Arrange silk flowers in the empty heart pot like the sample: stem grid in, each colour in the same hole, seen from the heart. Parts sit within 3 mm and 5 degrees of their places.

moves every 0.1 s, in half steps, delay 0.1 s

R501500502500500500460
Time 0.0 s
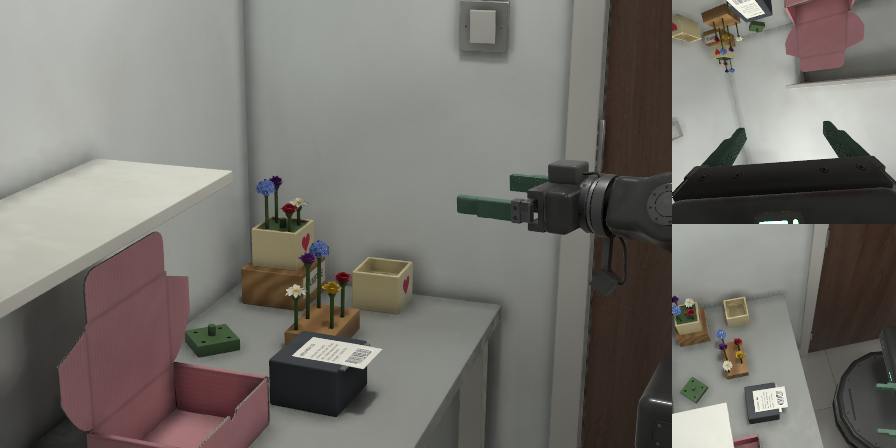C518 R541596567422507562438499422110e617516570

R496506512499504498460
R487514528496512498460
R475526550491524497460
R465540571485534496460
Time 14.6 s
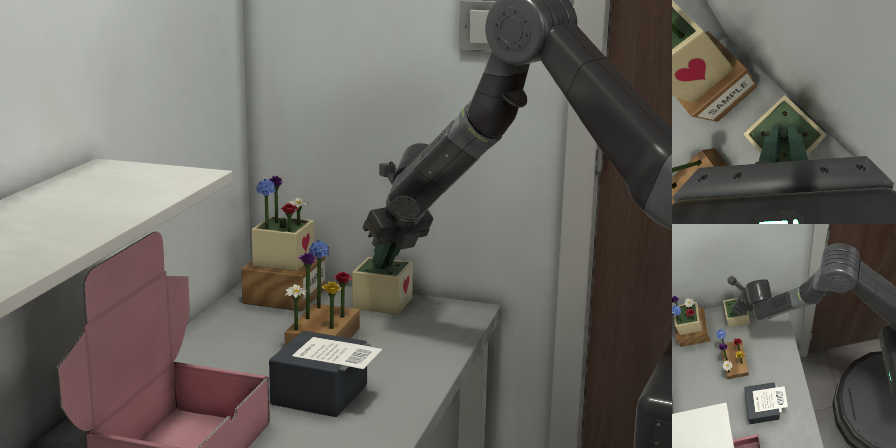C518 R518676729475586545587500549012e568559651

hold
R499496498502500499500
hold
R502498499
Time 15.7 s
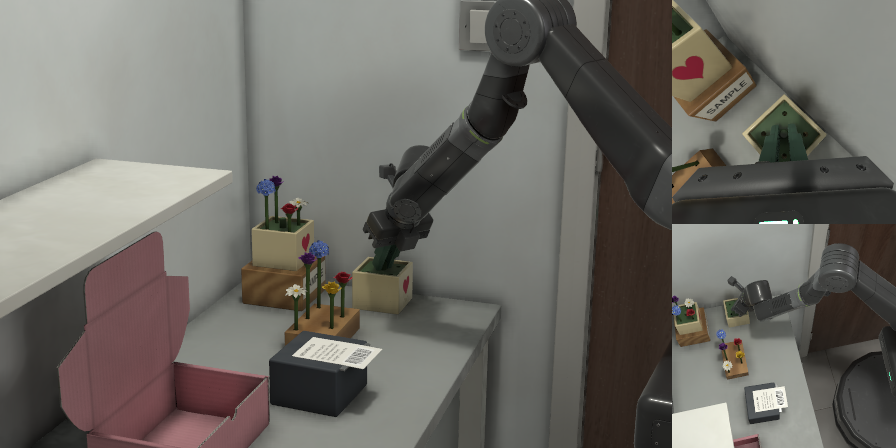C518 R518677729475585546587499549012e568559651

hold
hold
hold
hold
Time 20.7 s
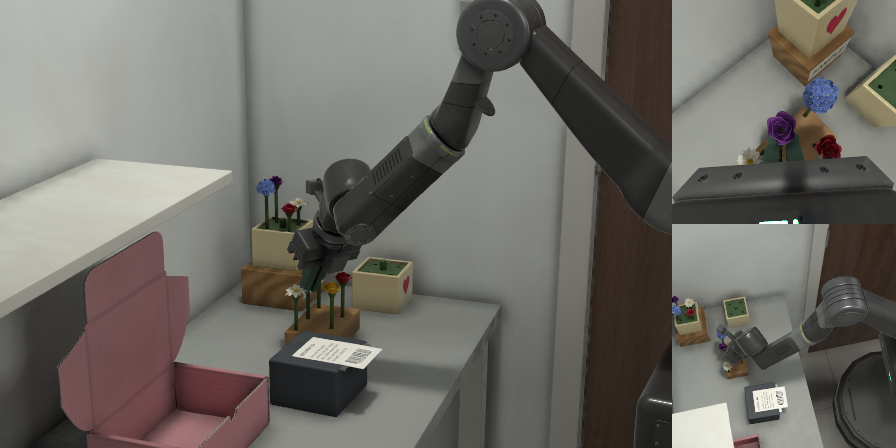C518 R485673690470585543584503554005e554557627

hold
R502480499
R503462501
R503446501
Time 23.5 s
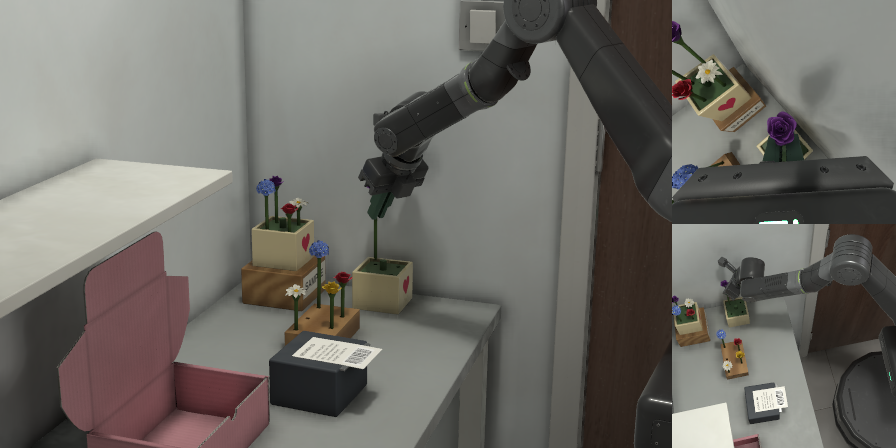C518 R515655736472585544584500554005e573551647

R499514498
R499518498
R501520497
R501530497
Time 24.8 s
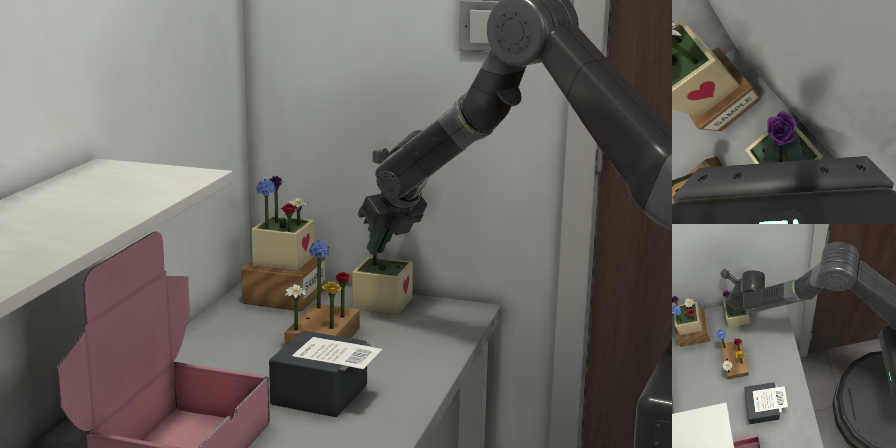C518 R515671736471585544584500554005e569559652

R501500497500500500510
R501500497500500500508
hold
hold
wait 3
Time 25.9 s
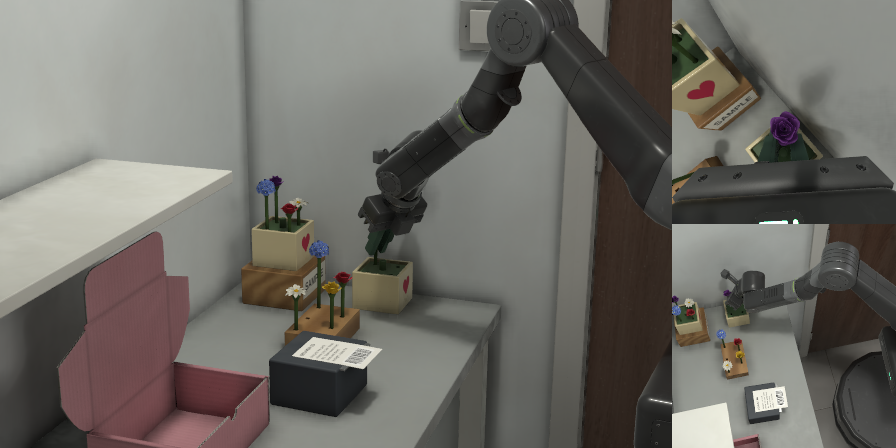C518 R516670735472585544584500554013e570557651

R510458465500498500500
R499466443498492501500
R485480423497488499503
R471498413496484498500
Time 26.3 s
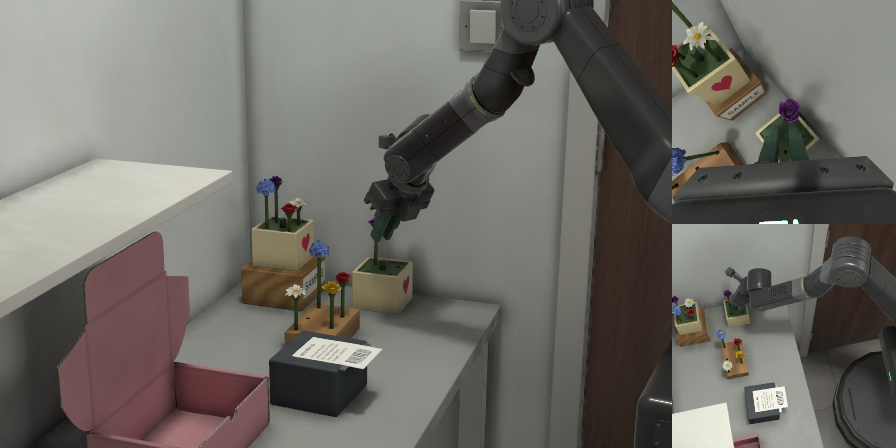C518 R517662725469585542582501558013e572548643

R457512413496482498500
R444518419498482501500
R436516429499482503500
R435510445501484504500
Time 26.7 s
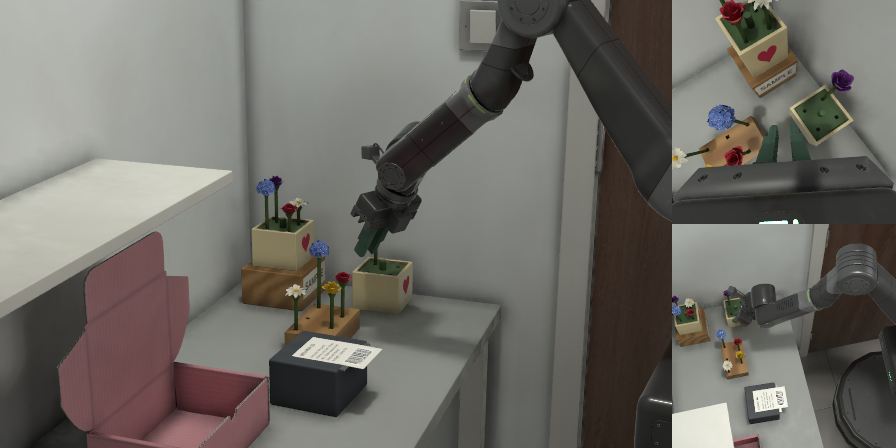C518 R508664709466586537575501567016e569547637

R441502458501488504500
R457500471501492504500
R472500483499494503500
R487498492
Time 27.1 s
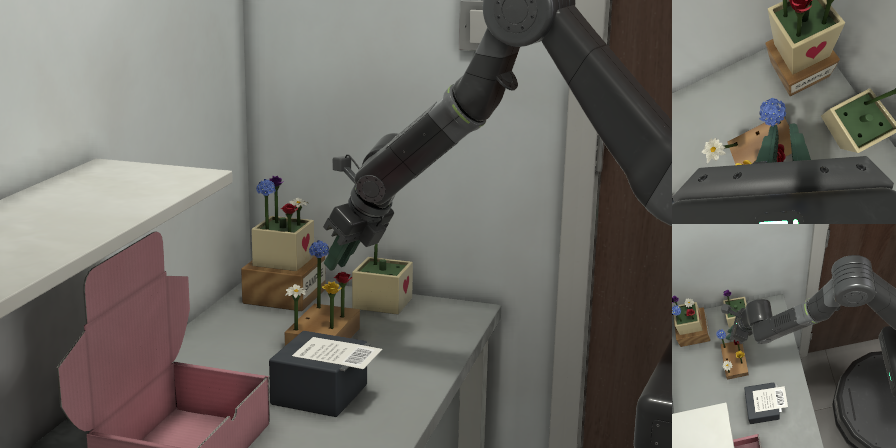C518 R496666700460585534568503573016e563549633

R498498497
R502498499
hold
hold
hold
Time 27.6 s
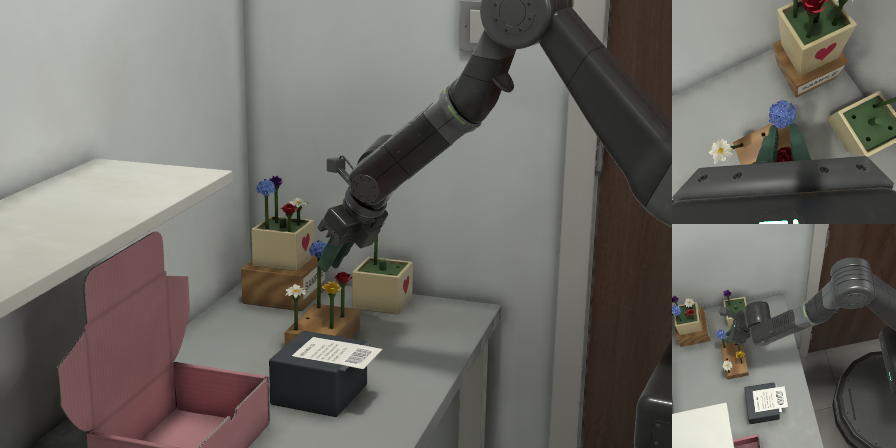C518 R494666699459585533567503574016e563550633

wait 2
R497510502
R491522508
R486530512
R484530513
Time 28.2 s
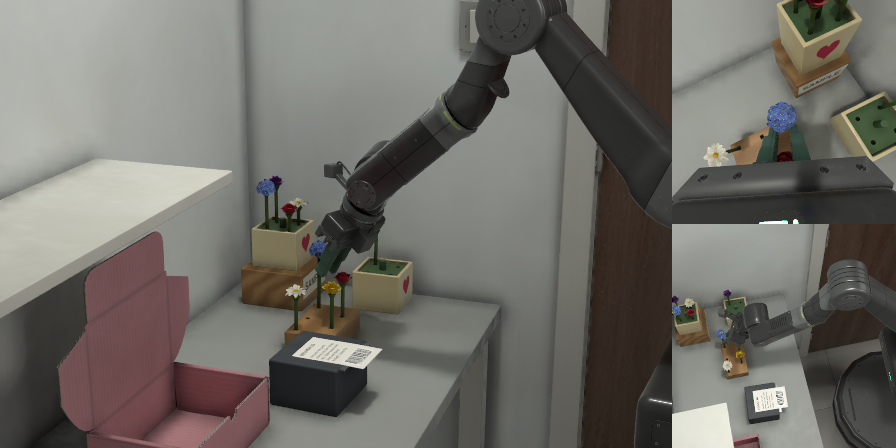C518 R492669700459585533567503574016e561552634

R489526509
R493518507
R497506502501500502500
R500500500
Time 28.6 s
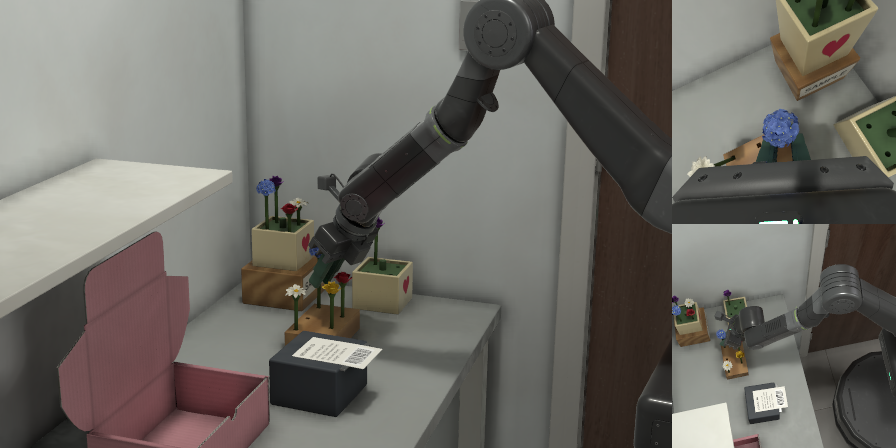C518 R490675702459585533567503574016e558557636

hold
R502498499500500500484
hold
hold
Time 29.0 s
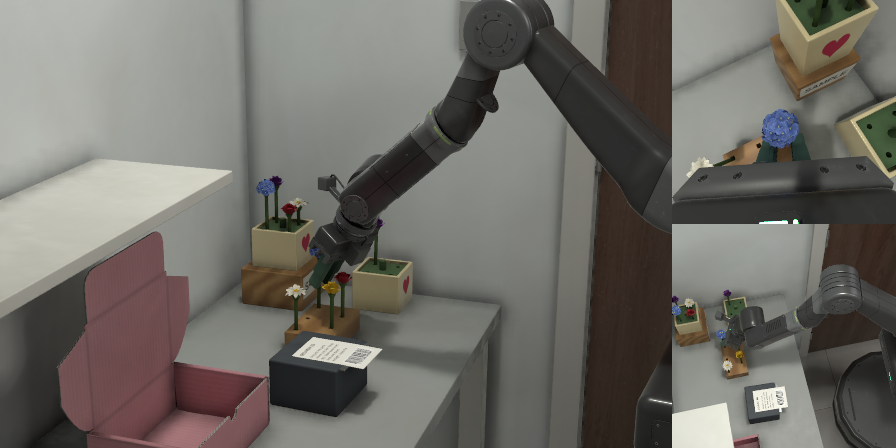C518 R490675702459585533567503574013e558558636

hold
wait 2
R502482499
R502464499
R503448501
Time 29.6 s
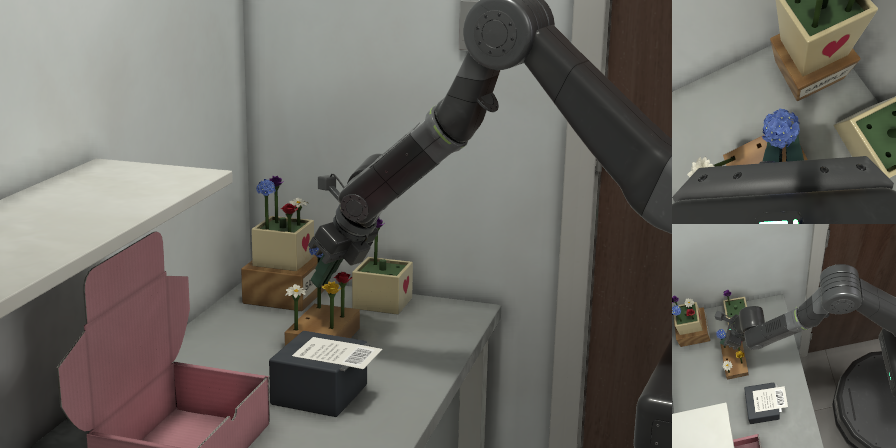C518 R490672702459585533567503574005e559556636

R504442502
R508438509503500501500
R518440519
R540452538503498501500
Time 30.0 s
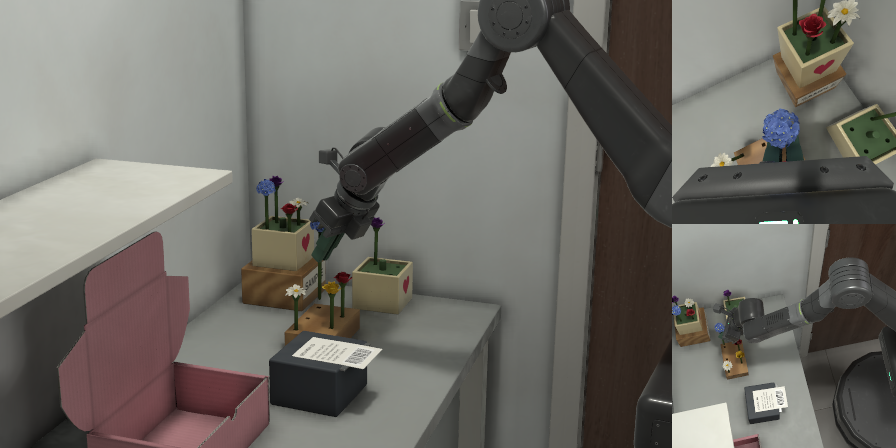C518 R491660704459584534567503574005e565549634

R557464558503498498500
R568476570502500496500
R567484568
R559496560501502497500
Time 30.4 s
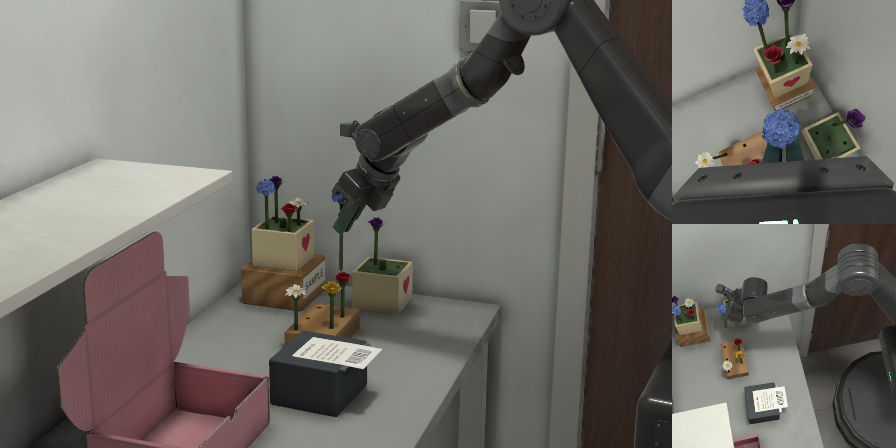C518 R503653717459584535566501575005e573546640

R546504544
R528514525
R511518509
R503514501
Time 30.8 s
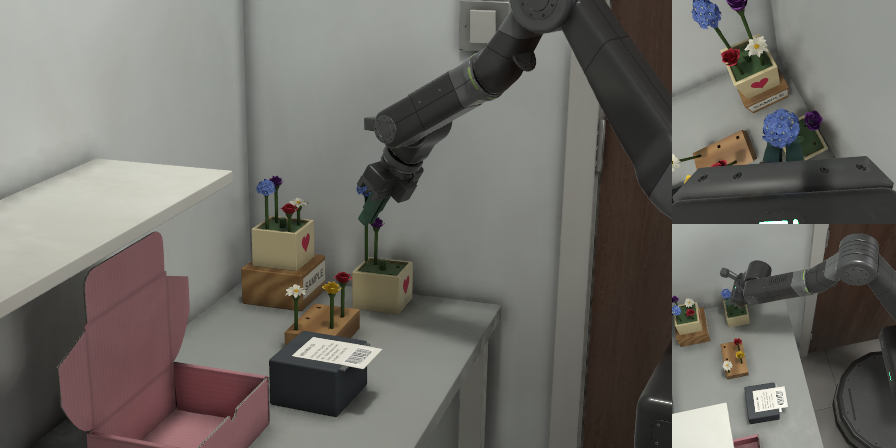C518 R511654725460585536567500574005e575547644

hold
hold
hold
hold
hold
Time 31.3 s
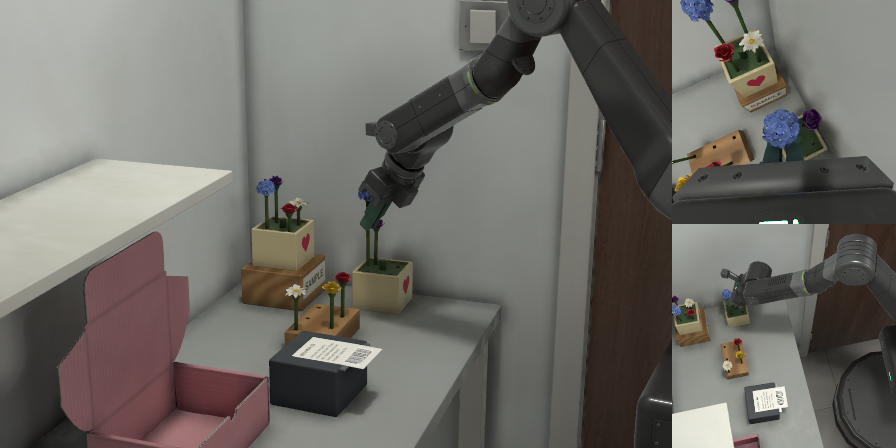C518 R511656725461585536567500574005e574548644

hold
R499498496
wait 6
R502506499
R503514501
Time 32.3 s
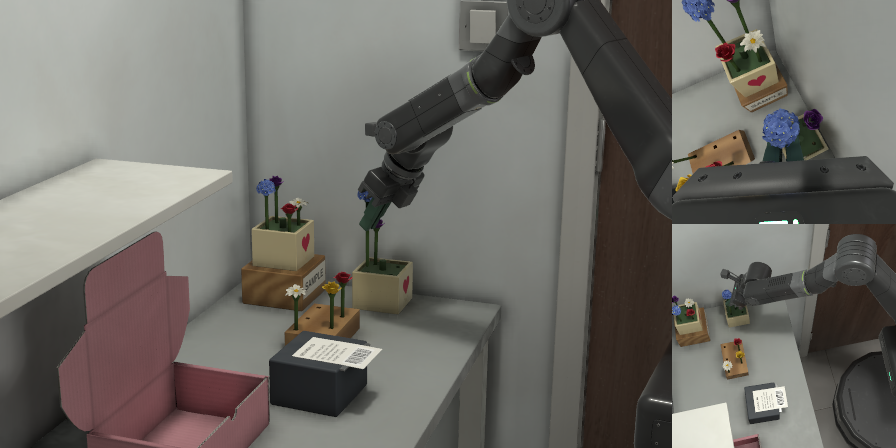C518 R511656725461585536567500574005e574548644

R500518500
R502520499
R501530497
R501540497
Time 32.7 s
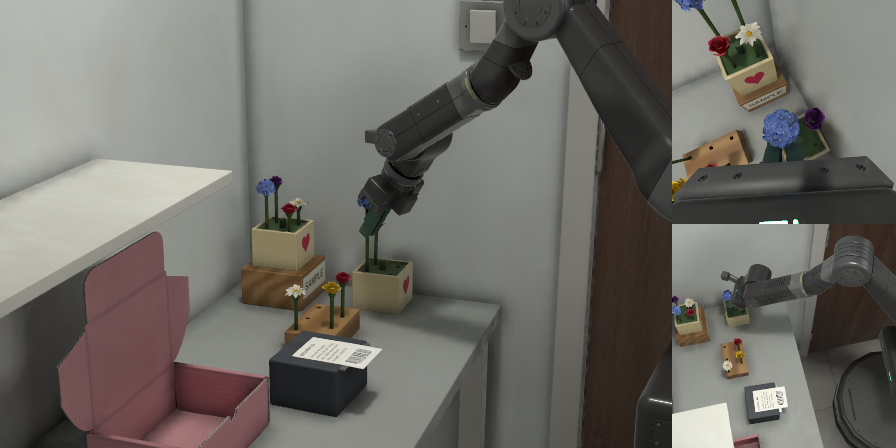C518 R511661726461585536567500574005e572551646

R501546497
R502544499
R502534499
R501522497
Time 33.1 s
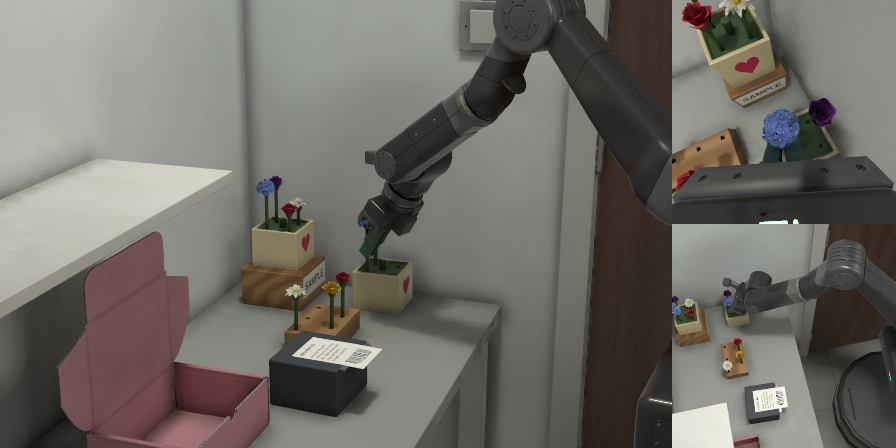C518 R511671726461585536567500574005e569556649

hold
R501500497
hold
R502498499
R502498499500500500510
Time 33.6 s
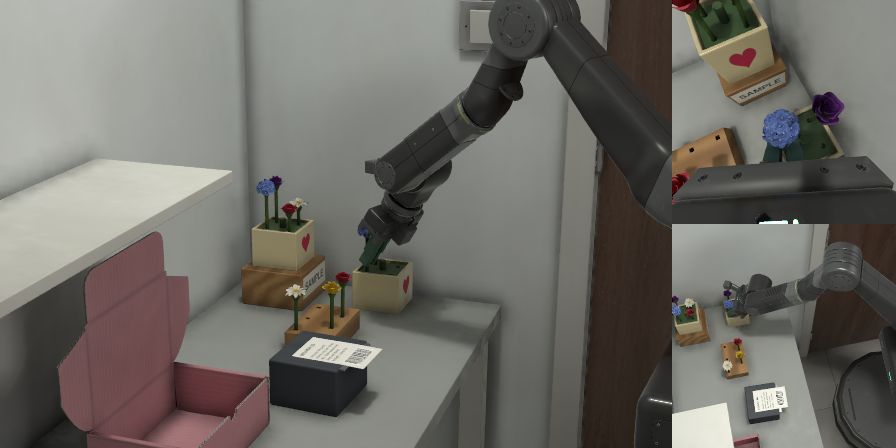C518 R511673725461585536567500574005e569557650

R502498499500500500509
hold
hold
hold
R501498497
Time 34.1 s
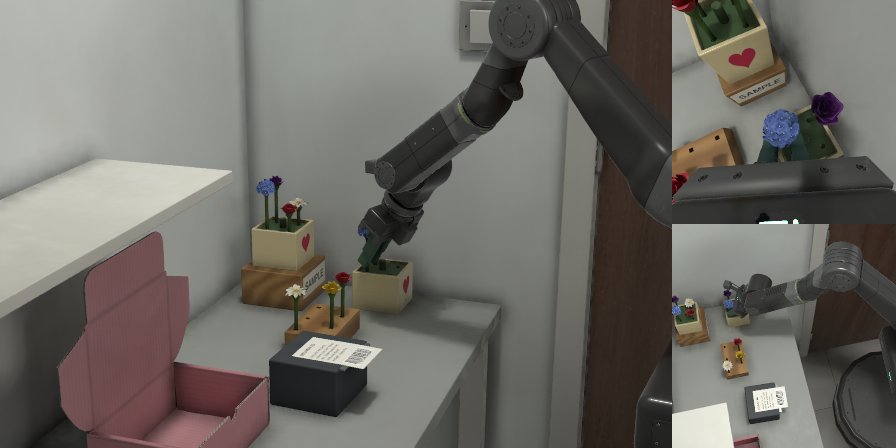C518 R511673726461585536567500574014e569557650

hold
hold
hold
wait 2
R509482492
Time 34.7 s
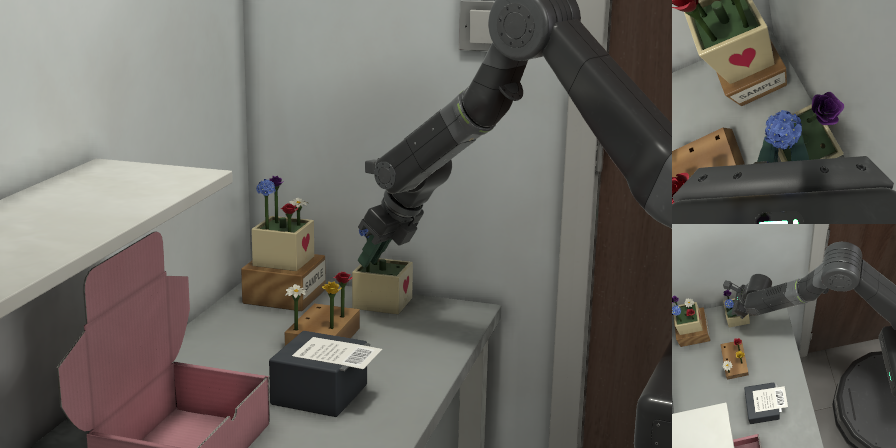C518 R511673725461585536567500574014e569557650

R517464482
R522448468501500504500
R523446451502500506500
R514458426501496509500
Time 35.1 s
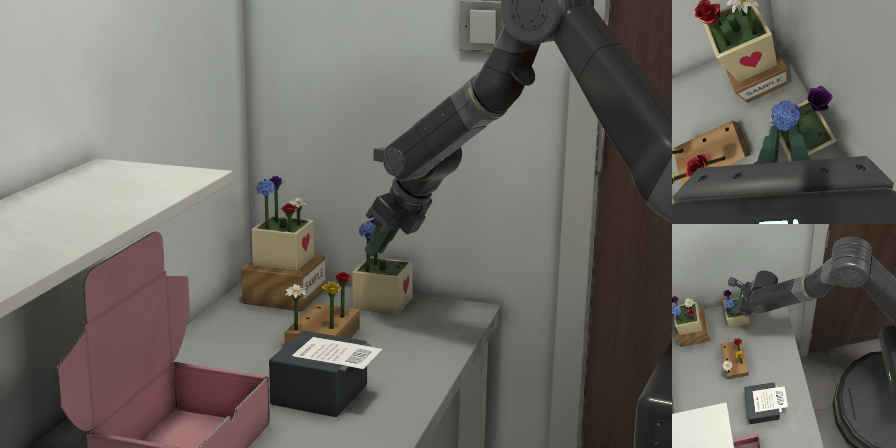C518 R515664719458583536567501574014e574547644

R504474401502494513500
R498490391503496515500
R493500395504496514500
R491504417505496511500
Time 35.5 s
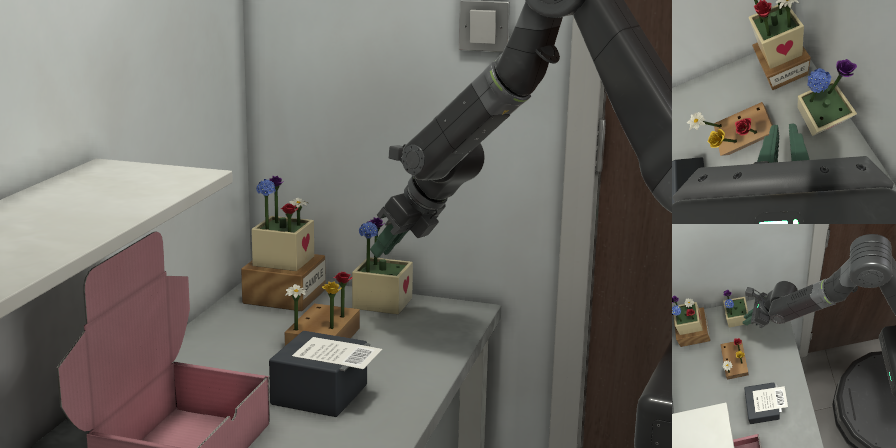C518 R515661697449578536564506577014e576539632

R492504441506498508500
R489502450504498507500
R491502453503498505500
R486504447506500506500e494494480
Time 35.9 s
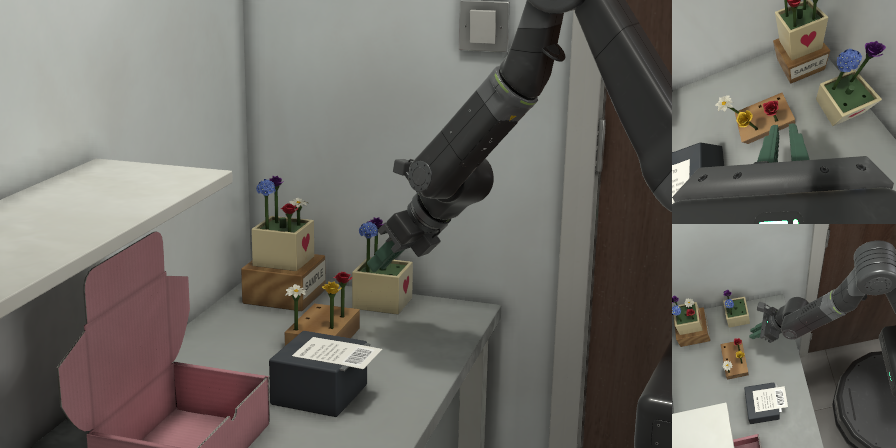C518 R513662687445574538563507578014e575538628

R470506426512500507500
R448508414517498508500
R428510430517500508500
R416512460515502509500
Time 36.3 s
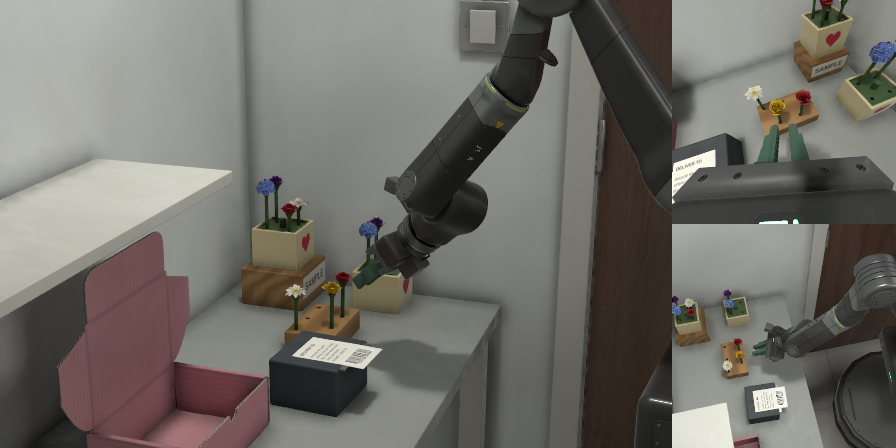C518 R503664670441566546562501578014e567540618

R417520487514504510500
R432526506510504508500
R455522515505502504500
R477514513
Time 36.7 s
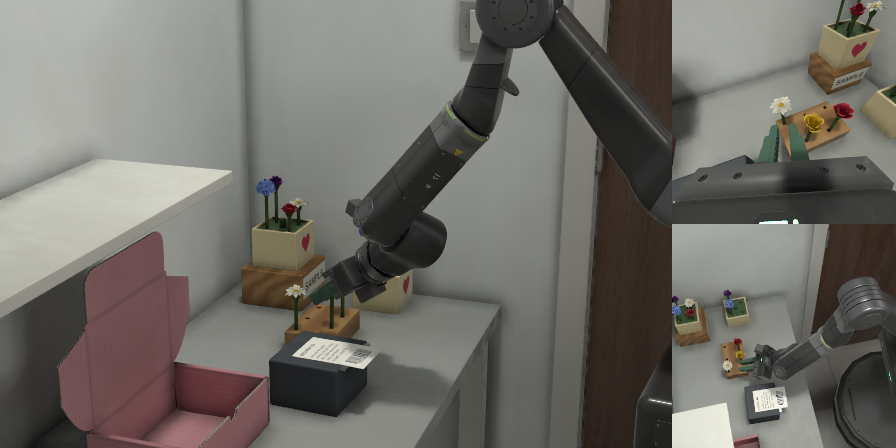C518 R488670670439559553565499576014e556549617

R493504507
hold
R502498499
hold
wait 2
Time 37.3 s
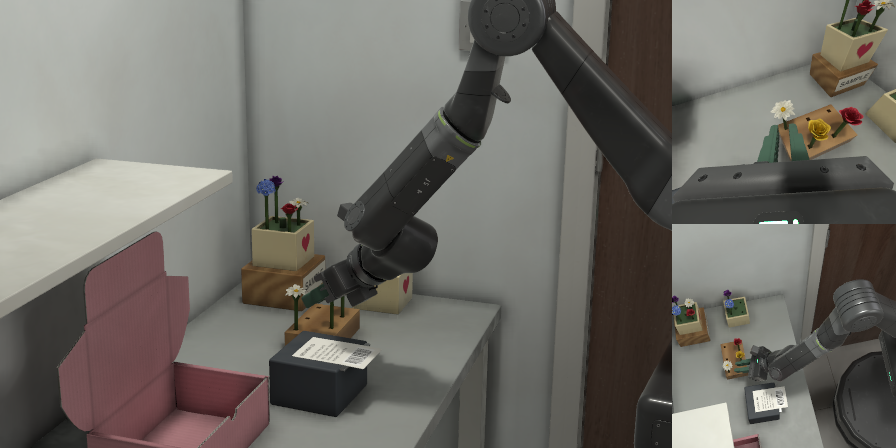C518 R487670671439559553564499576014e556550618

R503500501
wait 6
R494506506
R487514513
R482518519
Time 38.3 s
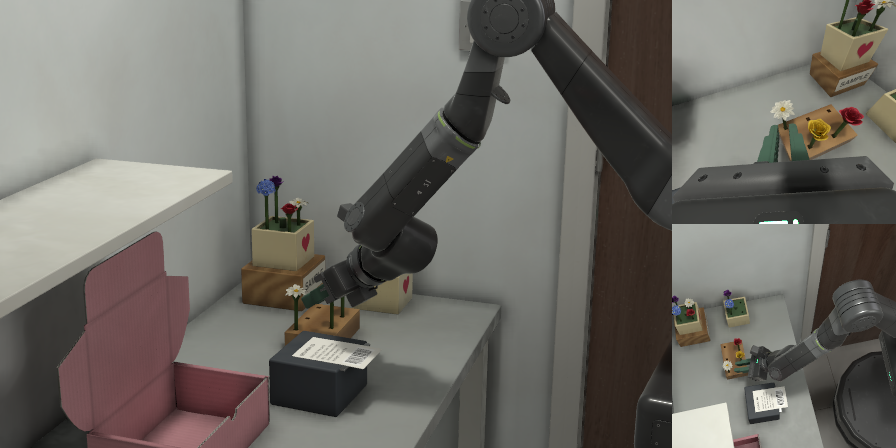C518 R486672672439559553564499576014e554552619

R479518519
R482516517
R489512512
R494504506
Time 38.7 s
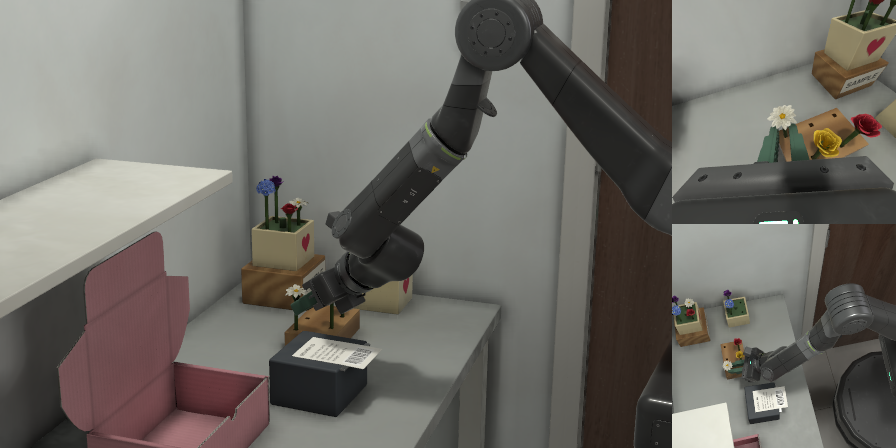C518 R481676676439559553564499576014e551556622

hold
R502498499
R502498499500500500486
hold
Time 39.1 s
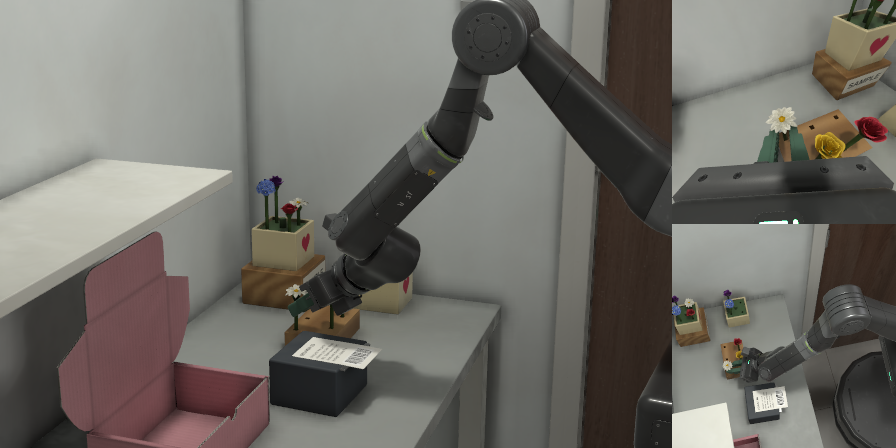C518 R481676676439559553564499576014e551557622

hold
hold
hold
hold
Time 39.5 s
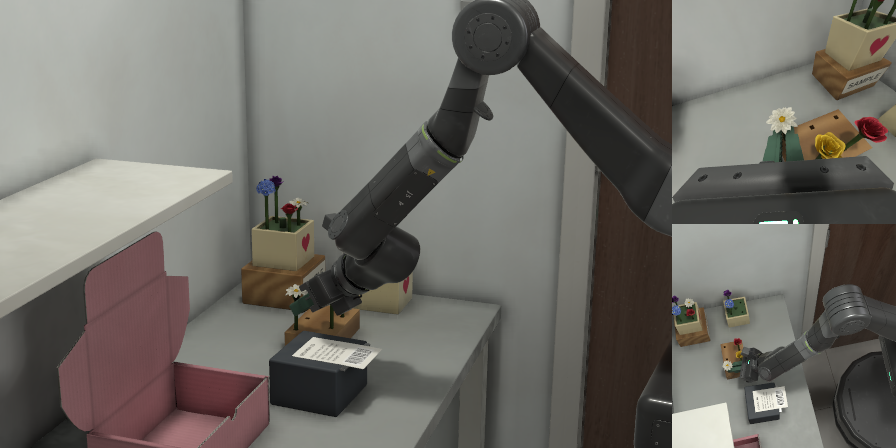C518 R481676676439559553564499576005e551557622

R502482499
R503466498
R505448497
R504442499501500502500
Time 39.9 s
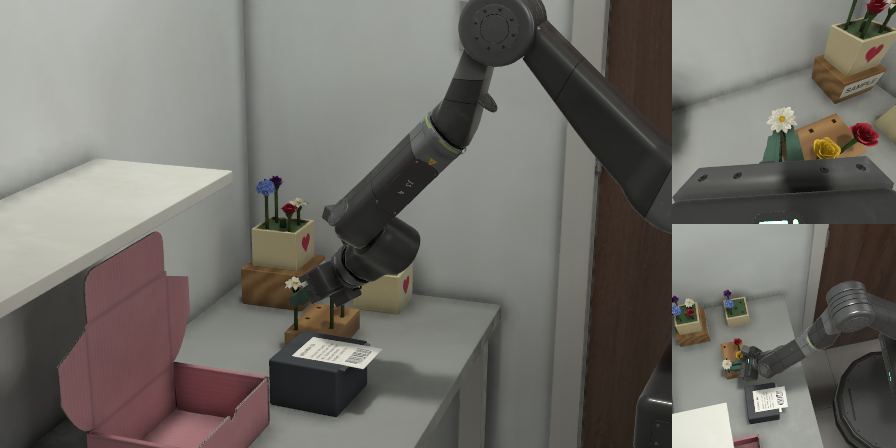C518 R481671676439559553565499576006e553554622

R509434506502500503500
R518430517504498507500
R534432537507498507500
R549438556507498507500
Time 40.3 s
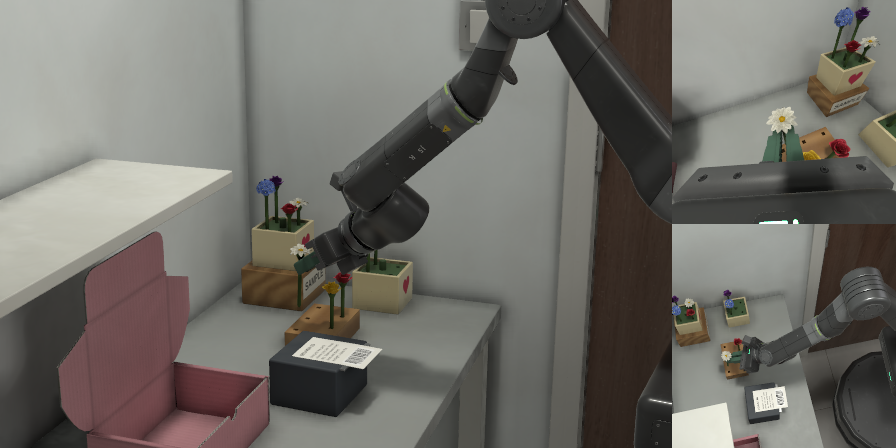C518 R484657679436556553564499577006e562545621

R557450568506500506500
R562460572505500504500
R565468572503498501500
R566472574
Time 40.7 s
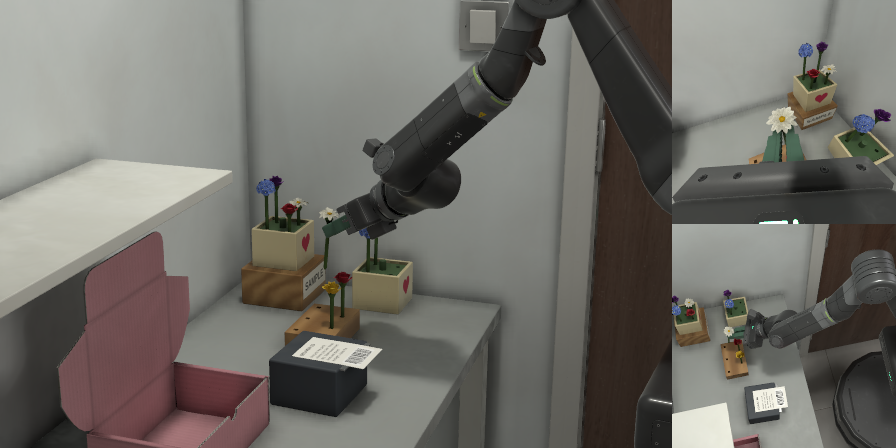C518 R498646696434552554563498578006e573538626

R567480576
R567488576498500497500
R570496576495502496500
R570506576494504494500
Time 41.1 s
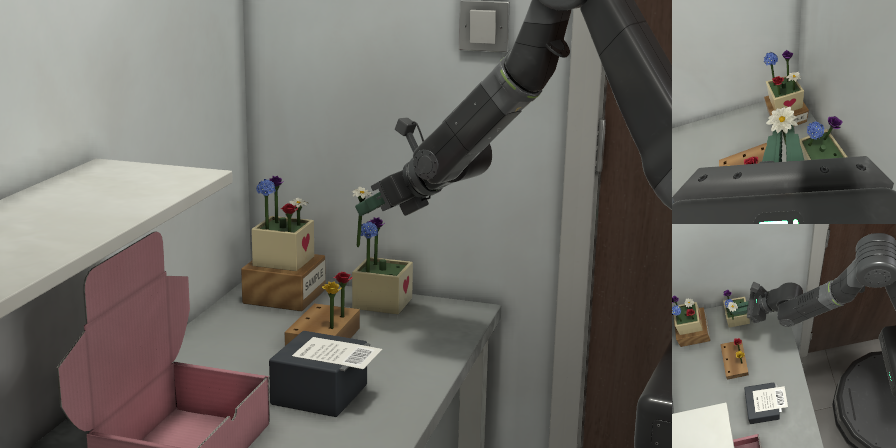C518 R512643713435554553563499578006e580537635

R564522575494504494500
R556534573494506494500
R542544561494506494500
R529548543494504494500
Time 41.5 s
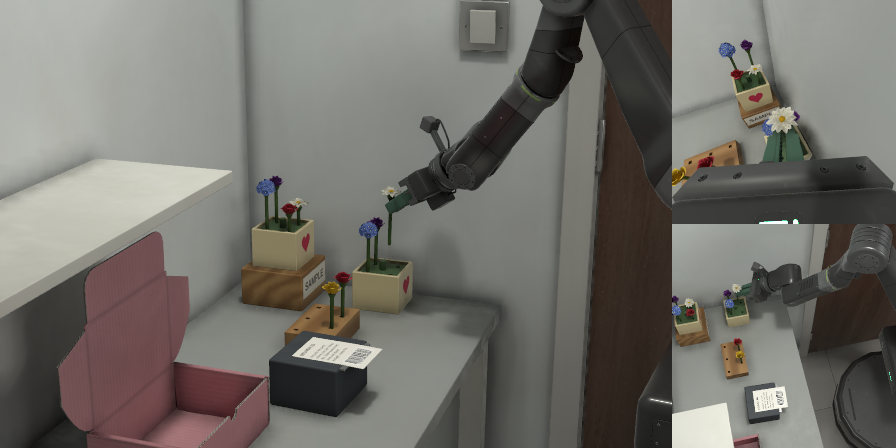C518 R523649727439559553565500576006e583541644

R516542521
R506530506
R502514499
hold
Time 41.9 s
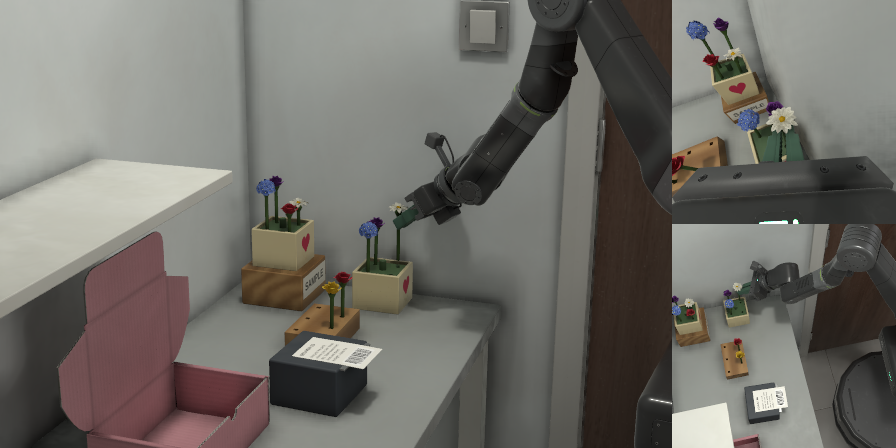C518 R526658732441562552566500575006e582547651

hold
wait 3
R499496496
hold
hold
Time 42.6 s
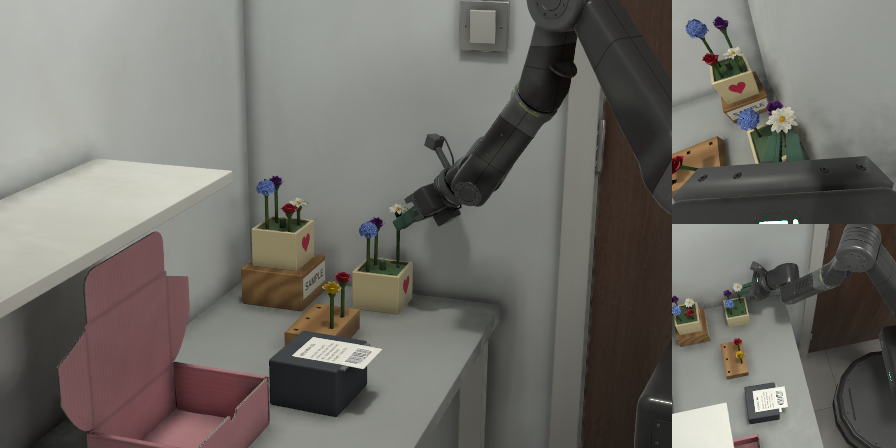C518 R526658731441562552566500575006e582548652

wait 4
R499506498
R499514498
R499518498
R501520497
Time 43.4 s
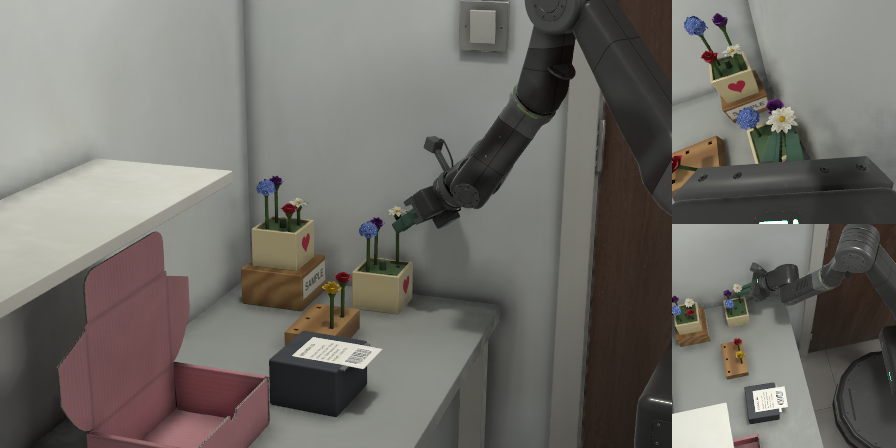C518 R526660731441562552566500575006e581549652

R502530496
R501540497
R502544499
R502546499
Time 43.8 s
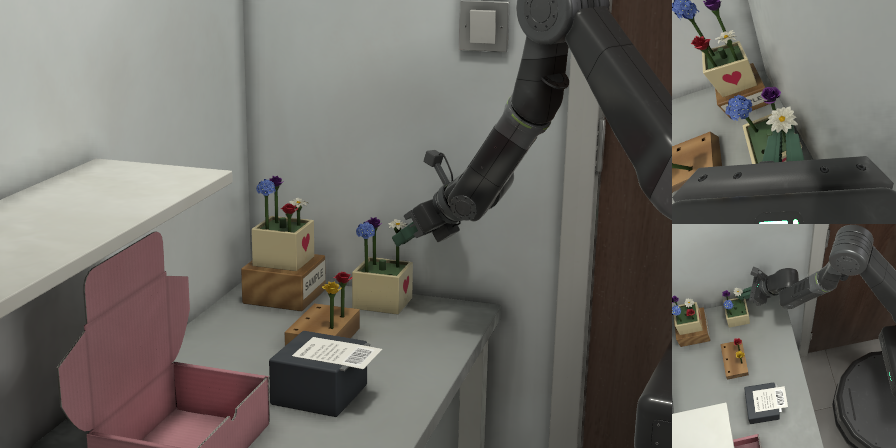C518 R526667731441562552566500575006e579553655

R502536499
R501522497
hold
R501502497
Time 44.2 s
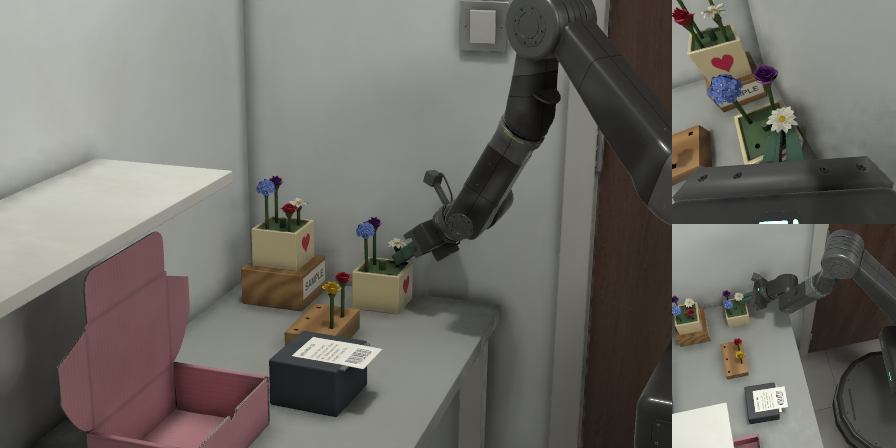C518 R526675731441562552566500575006e576559658

R501500497
hold
R501500497500500500510
R501500497500500500505
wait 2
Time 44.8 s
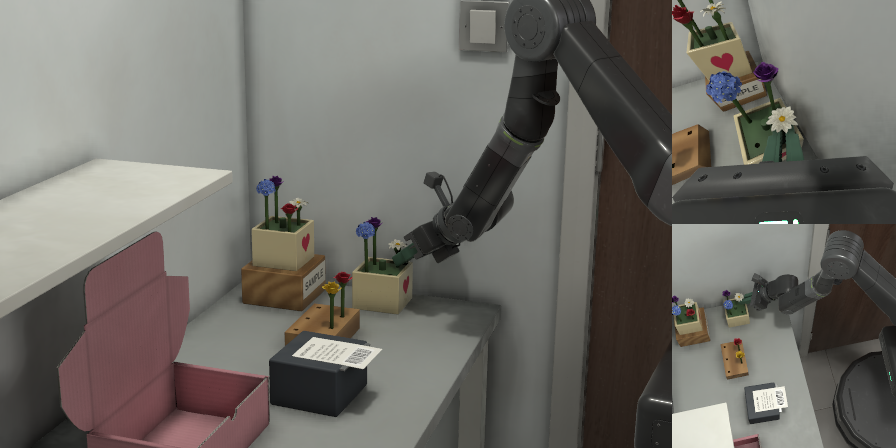C518 R526675731441561552566500575006e576559658

hold
hold
hold
hold
R511486488
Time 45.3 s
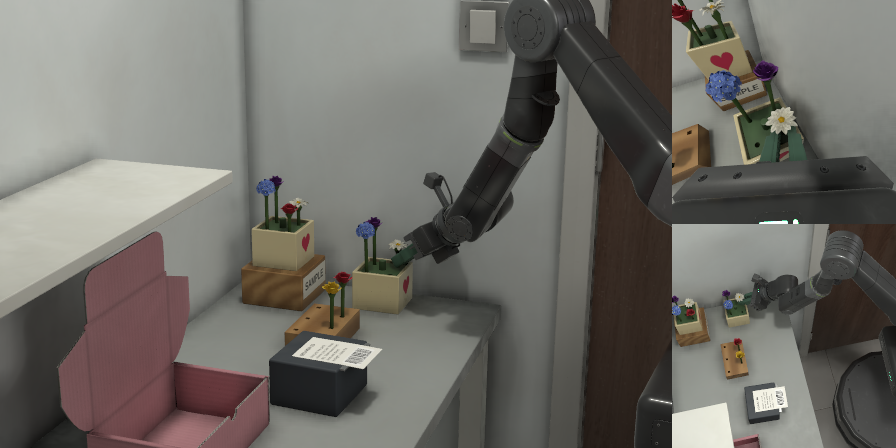C518 R526675731441562552566500575011e576559658

R522474478
R522470468
R514474460498500501500
R491484439498498504500
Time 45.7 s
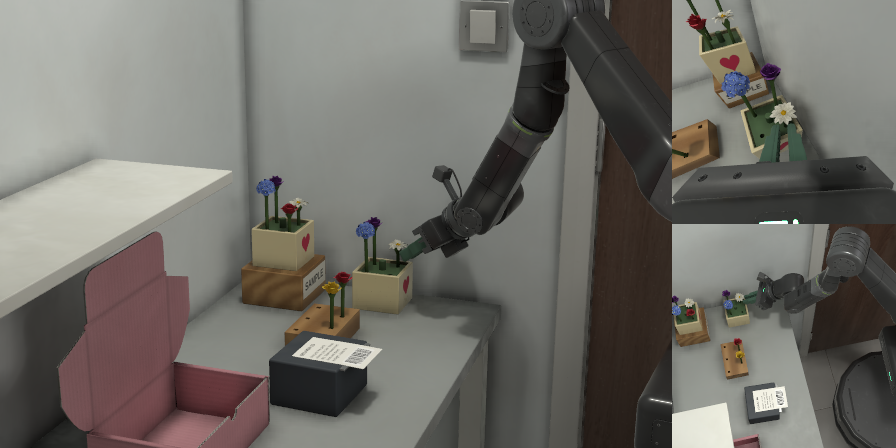C518 R530671726441562552566500575011e578554655

R468492423500496507509
R452498412504496509500
R445500409505496511500
R442502409507496510500
